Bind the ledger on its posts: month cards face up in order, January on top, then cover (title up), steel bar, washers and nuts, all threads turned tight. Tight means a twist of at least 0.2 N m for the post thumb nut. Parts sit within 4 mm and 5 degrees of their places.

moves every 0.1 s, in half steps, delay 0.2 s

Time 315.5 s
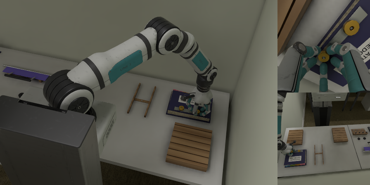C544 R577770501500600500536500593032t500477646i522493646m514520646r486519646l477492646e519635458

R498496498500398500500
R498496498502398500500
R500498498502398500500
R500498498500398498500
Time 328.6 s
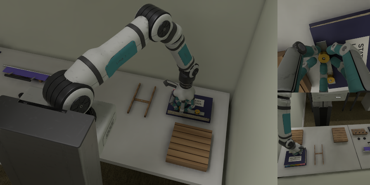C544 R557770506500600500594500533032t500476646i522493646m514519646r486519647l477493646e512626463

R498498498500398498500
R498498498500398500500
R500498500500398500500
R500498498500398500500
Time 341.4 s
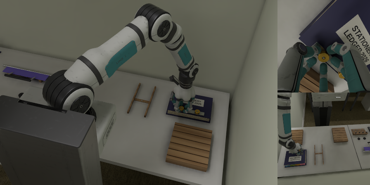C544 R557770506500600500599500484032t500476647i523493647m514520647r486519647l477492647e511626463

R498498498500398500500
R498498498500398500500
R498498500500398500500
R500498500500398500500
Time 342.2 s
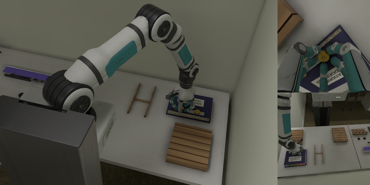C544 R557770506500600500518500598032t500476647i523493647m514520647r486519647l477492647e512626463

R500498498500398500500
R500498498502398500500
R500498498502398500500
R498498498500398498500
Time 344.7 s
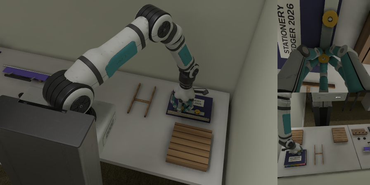C544 R557770506499600500409500460021t500482647i518494646m511515647r489515647l482495647e512627463

R500496498500602500500
R500496498500602500500t500508496i490504495m492490494r506489494l511503494
R500498498500602500500t500509495i489505494m491489493r507488493l512503493
R500496498500602500500i488505494
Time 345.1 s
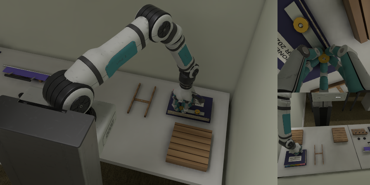C544 R557770506500600500406499533021t500482647i518494646m511515647r489515647l483495647e512627463

R500496498500602500500
R500496500500602500500
R500496500500602500500
R500496500500602500500
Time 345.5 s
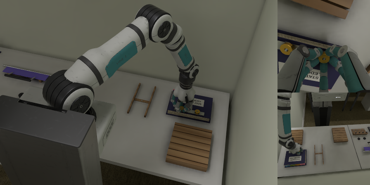C544 R557770506500600500456499590021t500482647i518495647m511515647r489515647l483495646e512627463

R500496498500602500500
R500496498500602500500
R500496500500602500500
R500496500500602500500
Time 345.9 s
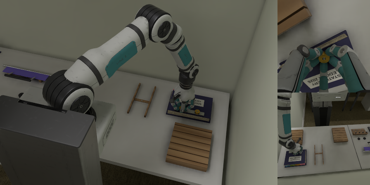C544 R557770506500600500531500595021t500482647i518495647m511515647r489515647l483494646e512627463

R500496500500602500500
R500496500500602500500
R500496500500602500500
R500496500500602500500
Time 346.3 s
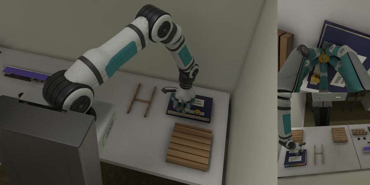C544 R557770506500600500589500546021t500482647i518495647m511514647r489514647l483494646e512627464

R500496498500602500500
R500496498500602500500
R500496500500602500500
R500496500500602500500
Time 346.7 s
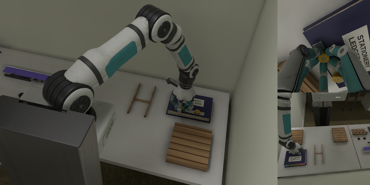C544 R557770506500600500596500471020t500482647i518495647m511514647r489514647l483494646e512627464

R500496498500602500500t500510495i488503493m491490493l512505494
R500496498500602500500
R500496500500602500500
R500496498500602498500
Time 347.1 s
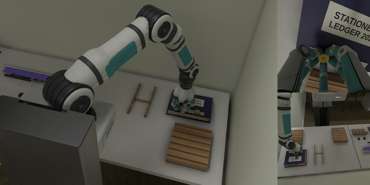C544 R557770506499600500548500412020t500482647i517494646m510515647r489514647l483494647e512627463

R500496498500602498500t500507497i492503496m494493496r505492496l509503496
R500496500500602500500t500502499i498501499m498498499r502498499l503501499
R500496498500596500500t500499500i501500500m501500500r500500499l500499500
R500496498500532500500r500500499l499500500
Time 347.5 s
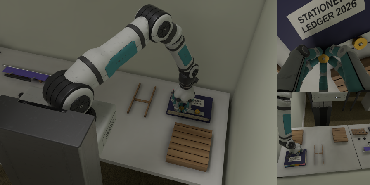C544 R557770506500600500473500404022t500482647i518495646m510515647r488515647l482494647e512627464

R500494498500452500500t500499499m500500499r499499499l499499499
R500494498500408500500i501499499m500501499r500500499
R498496498502398500500t500497500i503499500m502503499r499502500l498499499
R498498498502398500500t500496500i504498500m503504499r498504499l496500499
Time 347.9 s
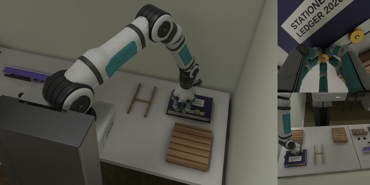C544 R558770506500600500490500401025t500480646i519494646m511516647r487516647l480492647e512626463

R500498498500398500500m503503500l497500500
R498500498500398500500r499502500
R498500498500398500500
R498498498500398500500
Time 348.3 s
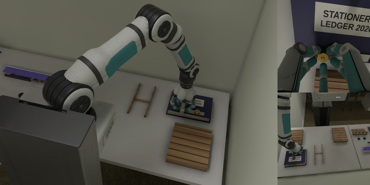C544 R558770506500600500562500422032t500476647i522493646m514519646r485519646l477492647e512626463

R498496498500398500500r501500500
R500498498502398500500
R500498498502398500500
R498498498500398498500
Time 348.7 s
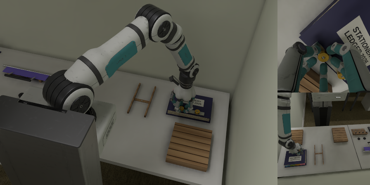C544 R557770506500600500599500488033t500476646i522493646m514519646r486520647l477492647e512626463

R498498498500398498500
R498498498500400500500
R500498498500400500500
R500498500500398500500
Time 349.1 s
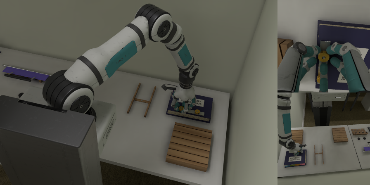C544 R557770506500600500580500561032t500476646i522493646m514519646r486520647l477492647e512626463

R500498500500398500500
R498498498500398500500
R498498498500398500500
R498498498500398500500
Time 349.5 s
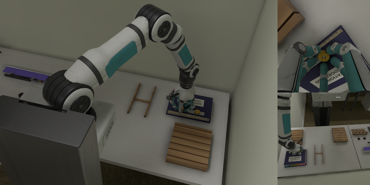C544 R557770506500600500514500599032t500476646i522493646m514519646r486520647l477492647e512626463

R500498498500398500500
R500498498500398498500
R500498498502398498500
R498496498502398500500
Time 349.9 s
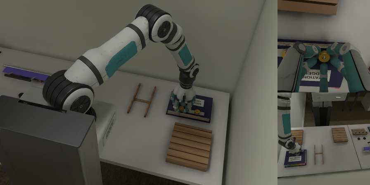C544 R558770506500600500441500581032t500476646i522493646m514519646r486520647l477492647e512627463

R498498498500398500500
R498500498500398500500
R498500498500398500500t500502500i499501500m499498500r501498500l502501500
R500500498500400500500t500505500i496501500m497496500r503496500l505502500
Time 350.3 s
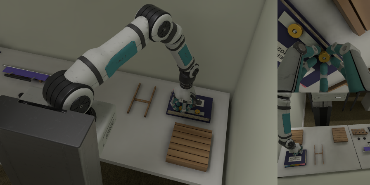C544 R557770506500600500401500516032t500476646i522493646m514519646r486520647l477492647e512626463

R500498498500404500500r503496500
R500498498500436500500t500505500i496501500m497496500r503496500l505502500
Rt500505500i496502500m497496500l505502500
Rt500503500i496502500m500499500r501500499l501500499
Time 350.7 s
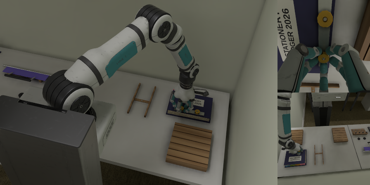C544 R557770506499600500412499453025t500481647i519494646m512516647r487517647l481494647e512627463

R498498498t500499499i496502500l500500499
R498500498502504500500t500504498i496501498m496494497r505494497l506502497
R498498498500538500500t500507496i492502495m493490495r508490495l511504495
R498498498500578500500t500508497l511504495
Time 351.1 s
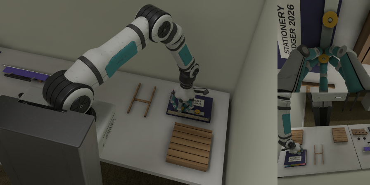C544 R557770506500600500412500452024t500481647i517494647m511516647r487517647l481494647e512627463

R500498500500598500500i493503496m493492495r506491495
R500498500500602500500t500508496i492504495m492492494l511503495
R500498500500602500500t500509496i490505494m490491493r506489494l513503494
R500498500500602500500t500509495i489505493m489490492r507488493l513502493
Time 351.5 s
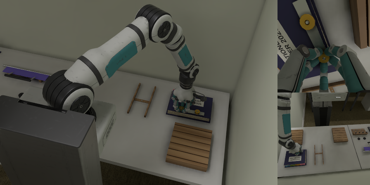C544 R557770506499600500402499518021t500482647i517494646m512515647r489516647l482495647e512627463

R500498500500602500500
R500498500500602500500
R500496500500602500500i489505494l513503494
R500496500500602500500
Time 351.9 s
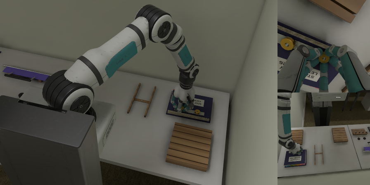C544 R557770506500600500442499582021t500482646i517494646m511515647r489515647l483494647e512627463

R500496500500602500500
R500496498500602500500
R500498498500602500500
R500498498500602500500
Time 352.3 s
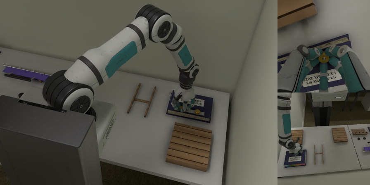C544 R557770506500600500516500599021t500482646i517494646m511515647r489515647l483494647e512627463

R500496498500602500500
R500496498500602500500
R500496498500602500500
R500496498500602500500
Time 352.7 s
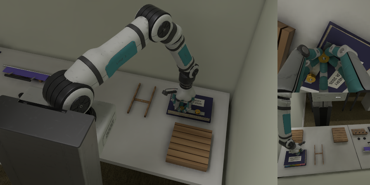C544 R557770506500600500580500560021t500482646i517494646m511515647r489515647l483494647e512627464

R500496498500602500500
R498496498500602500500m489491493r507489494l513503493
R498496498502602500500
R498496498502602500500
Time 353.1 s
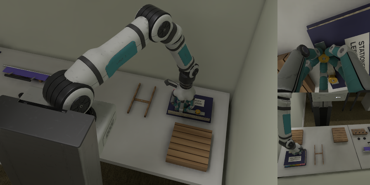C544 R558770506500600500599500486021t500482646i517494646m511515647r489515647l483494647e512627464

R498496498500602500500
R498496498500602500500t500508496i491503495m490492494r506491495l511502494
R498496498500602500500t500507497i492503496m491493495r504492496l510502495
R498496498500602500500l510501495
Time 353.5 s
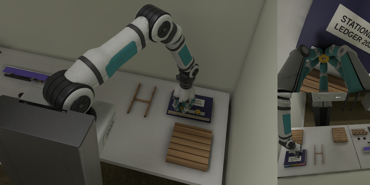C544 R558770506500600500561500421021t500482646i517494646m511515647r489516647l483495647e512627464

R498496498500604500500i493505496m489494494
R498496498502604500500t500504498i495504498m493496497r502494498l507500497
R500498498502602500500t500501500i499501500m498500500r500499500l501499500
R500496498500588500500t500499500i501501500m499501500r498500500l500498500
